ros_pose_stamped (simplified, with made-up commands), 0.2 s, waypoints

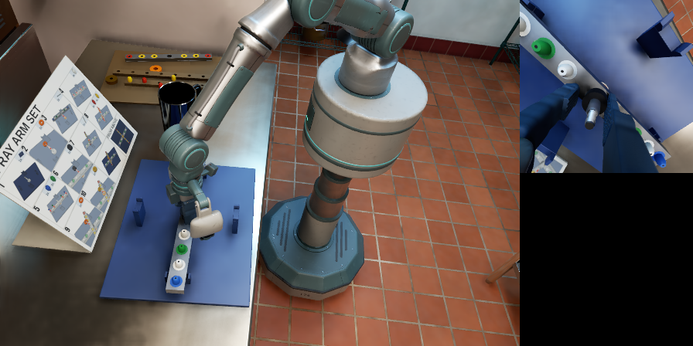R 440 506 959, -1 1 -100, -60 80 1, 44. Base. Camera 266 1017 1777, 2 -65 -76, -98 -15 10
pose: {position: {x: 0.4398, y: 0.5059, z: 0.9590}, orientation: {x: 0.318, y: -0.948, z: -0.005, w: 0.001}}
gripper: {position: 0.0438}
base: {forward: 0.0000, left: 0.0000, turn_left: 0.000}

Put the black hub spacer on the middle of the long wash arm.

pose: {position: {x: 0.4390, y: 0.5058, z: 0.9619}, orientation: {x: 0.318, y: -0.948, z: -0.006, w: 0.001}}
